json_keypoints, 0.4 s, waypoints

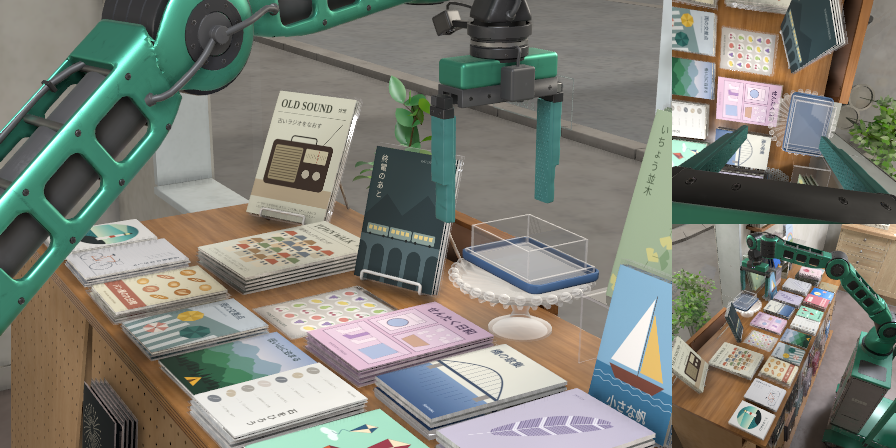R 990 91 172, 0 -1 -100, 100 1 0, 128. Camera 255 -901 546, 45 84 -31, 88 -48 -2
{"arm": {"points": [989.5, 91.6, 291.8, 916.1, 90.0, 171.6, 1063.7, 91.3, 172.0]}}

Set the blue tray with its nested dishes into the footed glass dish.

{"arm": {"points": [957.7, 84.6, 308.7, 883.9, 82.8, 188.8, 1031.5, 84.2, 188.7]}}
